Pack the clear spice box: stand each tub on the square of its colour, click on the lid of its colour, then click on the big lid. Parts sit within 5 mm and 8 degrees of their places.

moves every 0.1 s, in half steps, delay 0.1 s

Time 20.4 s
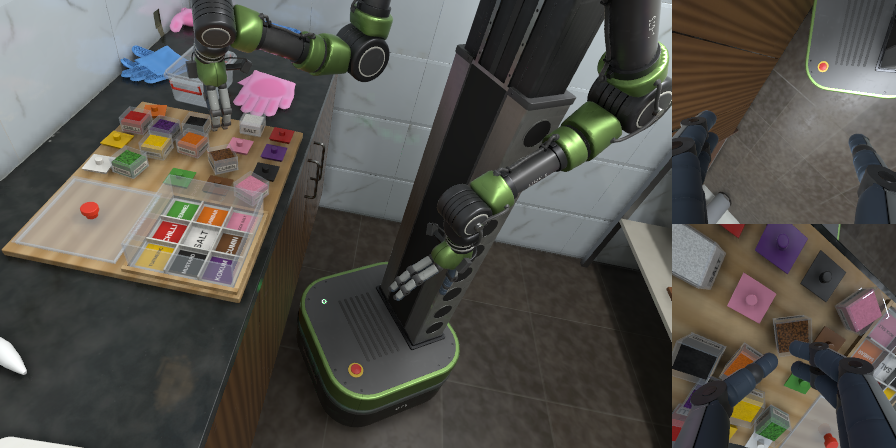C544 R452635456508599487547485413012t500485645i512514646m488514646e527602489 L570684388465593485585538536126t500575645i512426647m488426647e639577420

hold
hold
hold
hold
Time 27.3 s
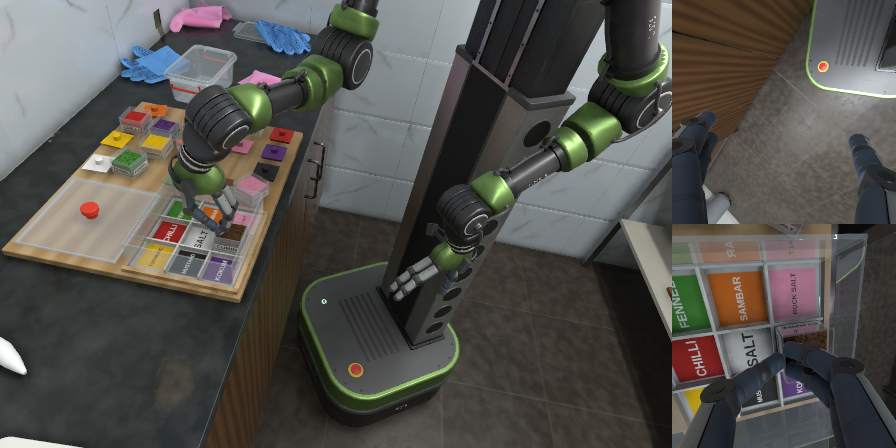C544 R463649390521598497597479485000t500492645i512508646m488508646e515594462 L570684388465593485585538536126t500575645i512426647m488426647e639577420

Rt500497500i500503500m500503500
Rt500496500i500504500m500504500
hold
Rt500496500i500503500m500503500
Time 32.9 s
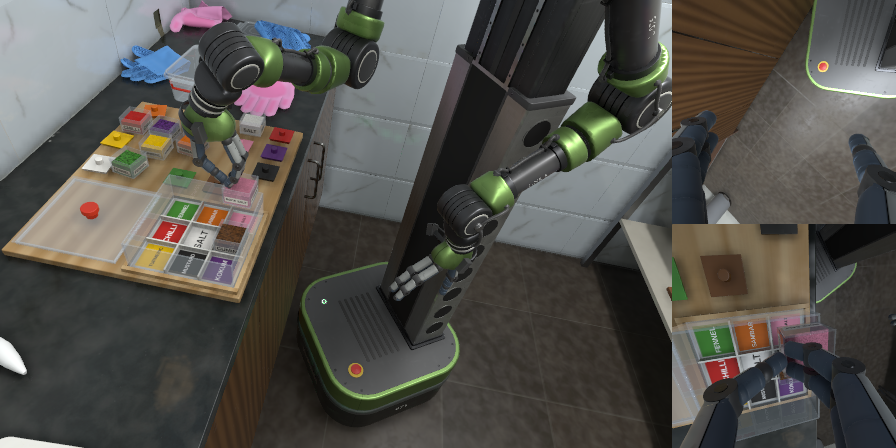C544 R465633406520598497597480485000t500494645i512508646m488508646e520599472 L570684388465593485585538536126t500575645i512426647m488426647e639577420

R500580502
R500568502
R500554502t500511495i500490496m500490496
R500536500t500504499i500497499m500497499
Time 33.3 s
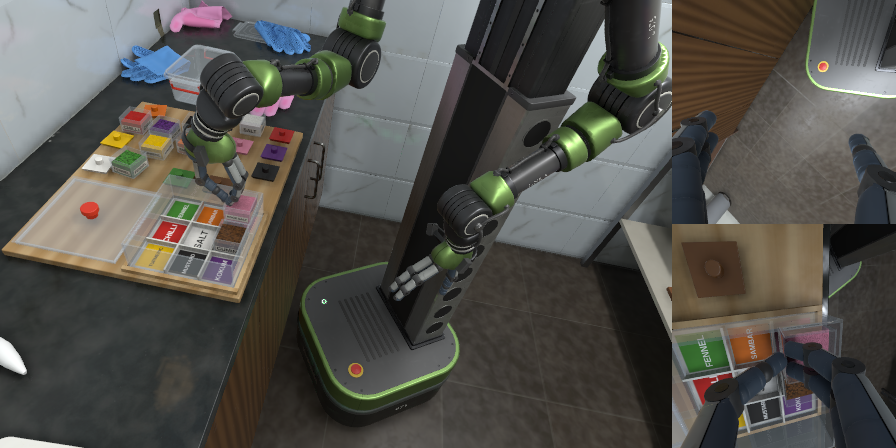C544 R465646406520598497597479485000t500494645i512508646m488508646e521599474 L570684388465593485585538536126t500575645i512426647m488426647e639577420

R500522500t500499500i500501500m500501500
Rt500498500i500502500m500502500
Rt500497499i500503499m500503499
Rt500496500i500504500m500504500
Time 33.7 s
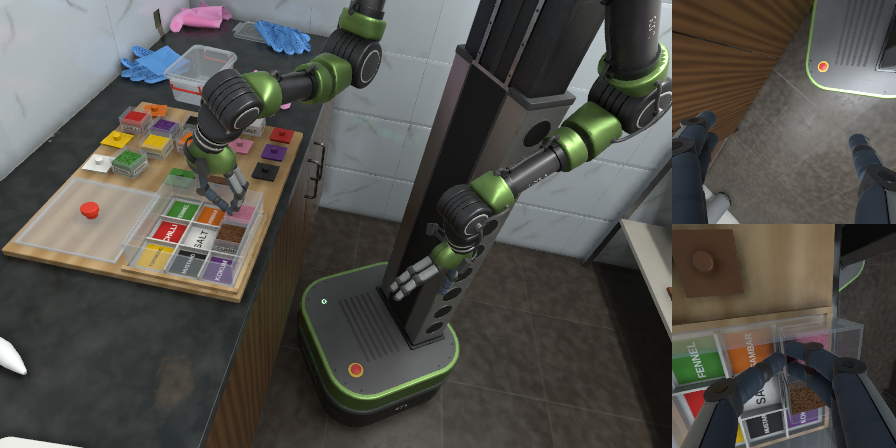C544 R465649406520598497597479485001t500492646i512510647m488510647e521599474 L570684388465593485585538536126t500575645i512426647m488426647e639577420

R502500502t500492500i500506500m500506500
Ri500503500m500503500
Ri500501500
hold
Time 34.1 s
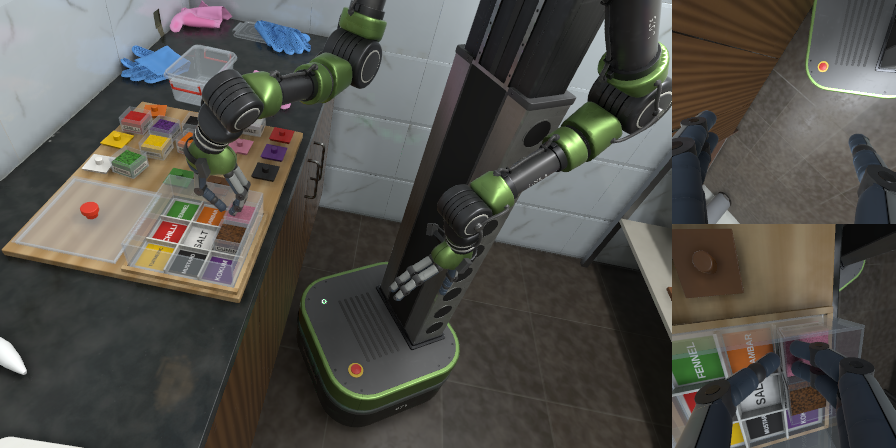C544 R465650406520598497597479485012t500485646i512515646m488515646e522599474 L570684388465593485585538536126t500575645i512426647m488426647e639577420

R500496502
R500484502
R496470503
R482452511501502504500
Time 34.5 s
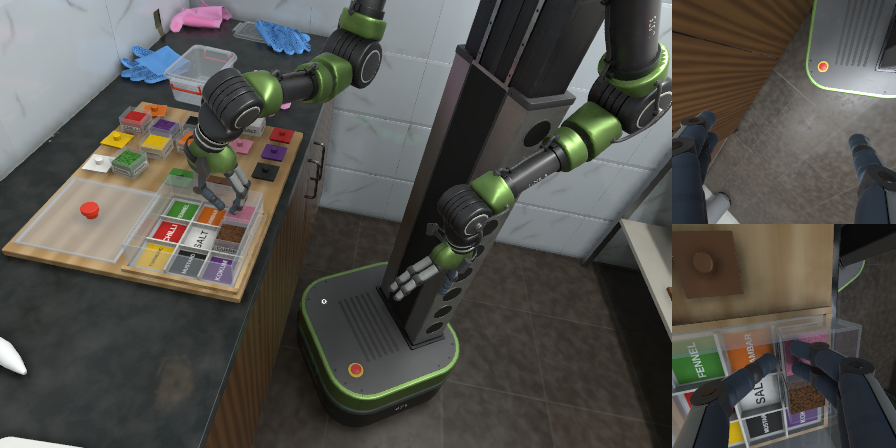C544 R465648406520598497597480485013t500484646i512515646m488515646e521599474 L570684388465593485585538536126t500575645i512426647m488426647e639577420

R464442524501504508500
R434444542502508512500
R408456558502510514500
R392472569505512515500
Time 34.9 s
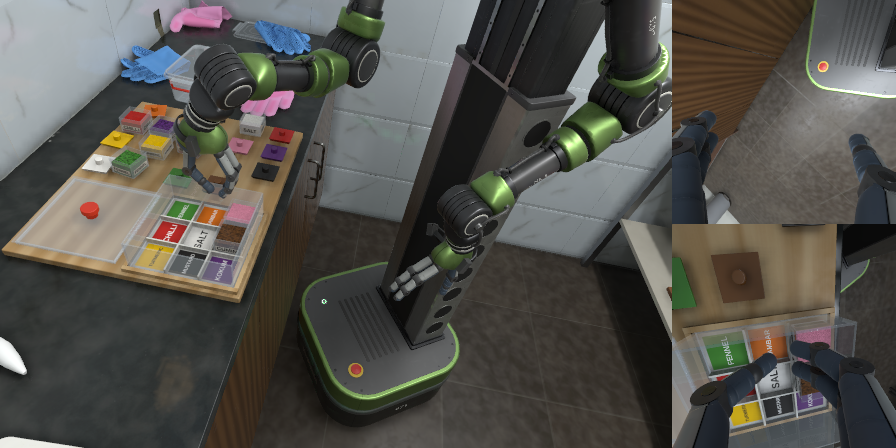C544 R456639411515599497597485481013t500484646i512515646m488515646e519599474 L570684388465593485585538536126t500575645i512426647m488426647e639577420

R385486572505512515500
R383496573505512517500
R381504573505512517500
R383512573505512517500
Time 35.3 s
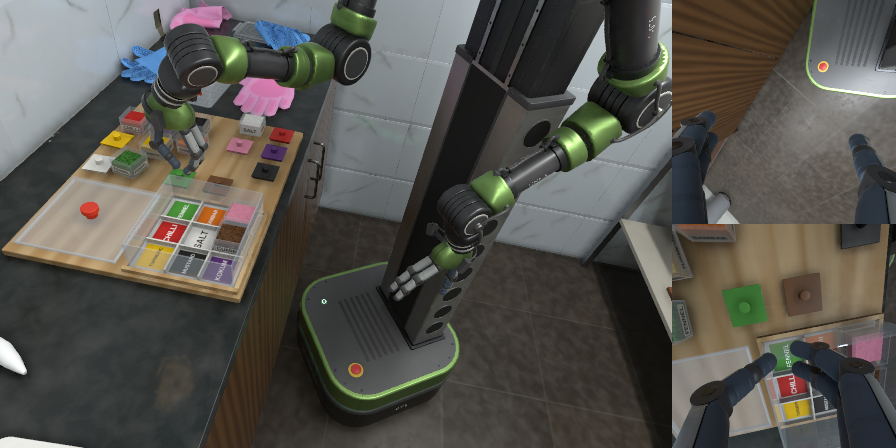C544 R436638423506600498597494475013t500484646i512514646m488515646e514598475 L570684388465593485585538536126t500575645i512426647m488426647e639577420

R385516572505512517500
R394522567505510517500
R408526558505510515500
R432528544504508511500
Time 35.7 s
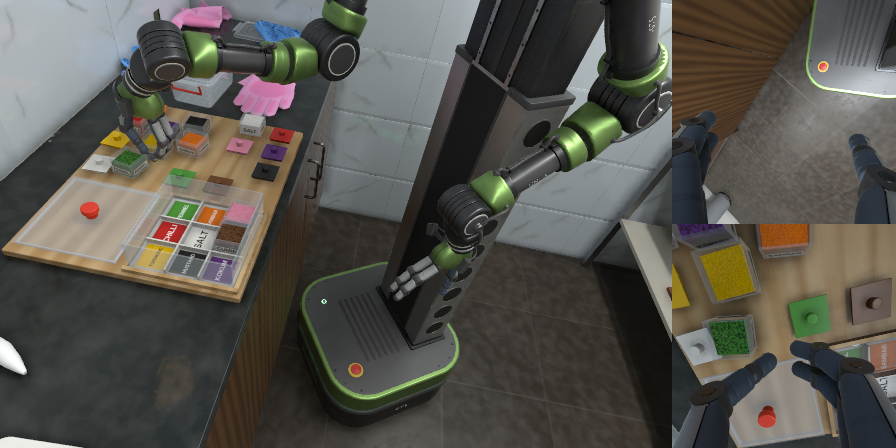C544 R420641433498600501595502469013t500484646i512514646m488515646e509597475 L570684388465593485585538536126t500575645i512426647m488426647e639577420

R454526530502506510500
R477520518
hold
hold
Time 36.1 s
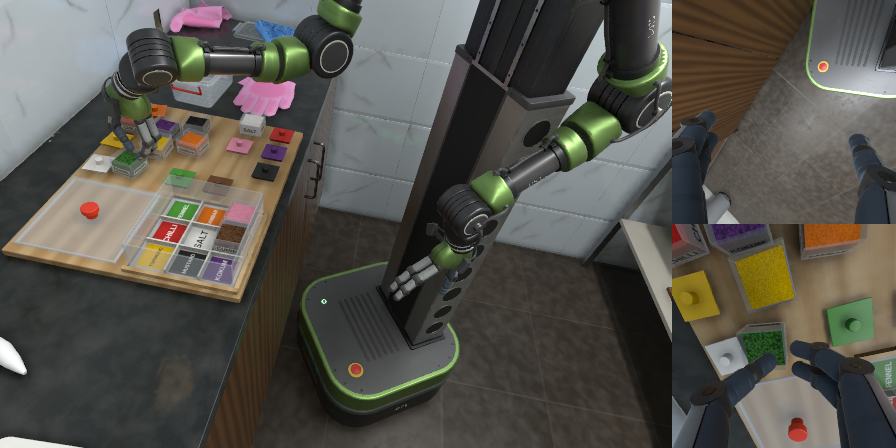C544 R412645438494600502594507466013t500484646i512514646m488515646e506596475 L570684388466593485585538536126t500575645i512426647m488426647e639577420

hold
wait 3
R502498498
hold
hold
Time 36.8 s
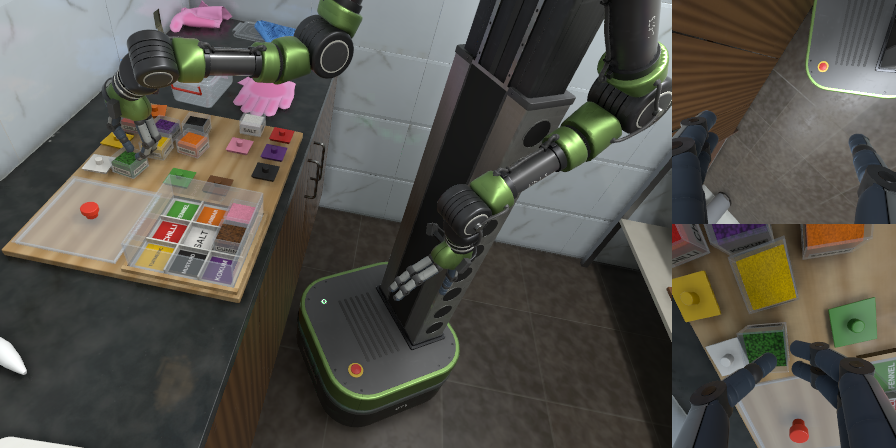C544 R412645437493600502594507466013t500484646i512514646m488515646e506596476 L570684388466593485585538536126t500575645i512426647m488426647e639577420

hold
hold
R502516502
R502530502t500504500i500497500m500496500
R502536502t500505500i500496500
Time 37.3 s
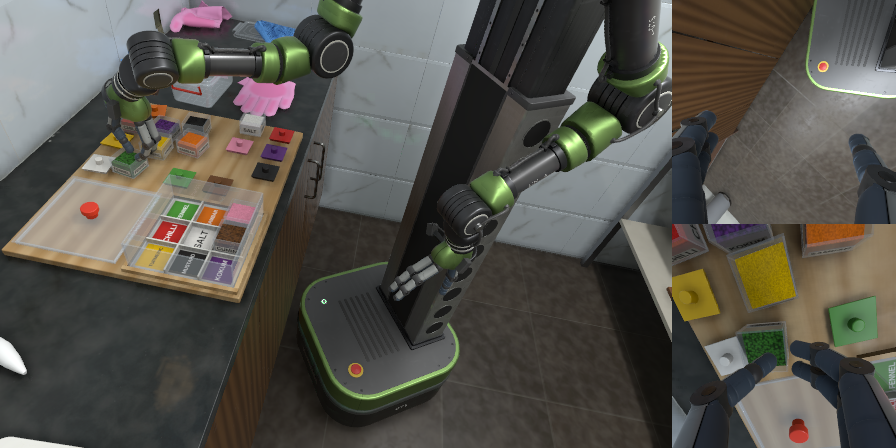C544 R412647437493600502594507466012t500485646i512514646m488514646e506596475 L570684388465593485585538536126t500575645i512426647m488426647e639577420

R502528502t500505500i500496500m500496500
Rt500505500i500496500m500495500
Rt500505500i500496500
R502504502t500505500i500496500m500495500
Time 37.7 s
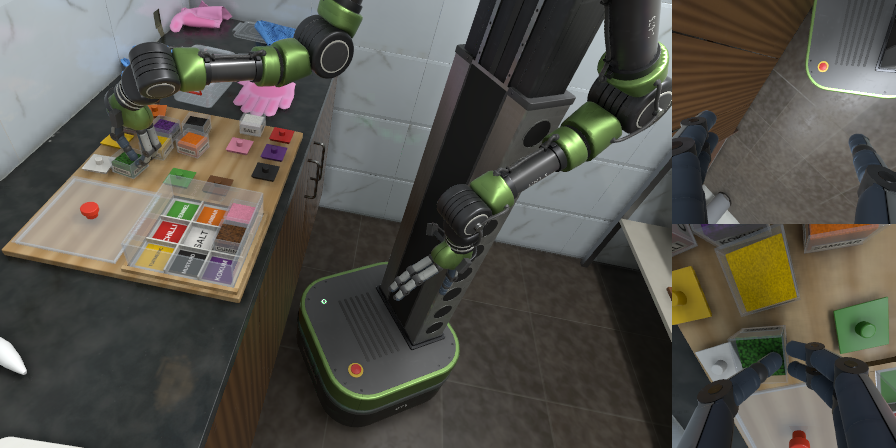C544 R412650437493600502594507466003t500490646i512510646m488510647e506596475 L570684388465593485585538536126t500575645i512426647m488426647e639577420

Ri500495500m500501500
Rt500503499i500498499m500497499
Rt500508496i500494497m500493497
R502502502t500514492i500489494m500488494
R502494502t500515492i500488494m500487494
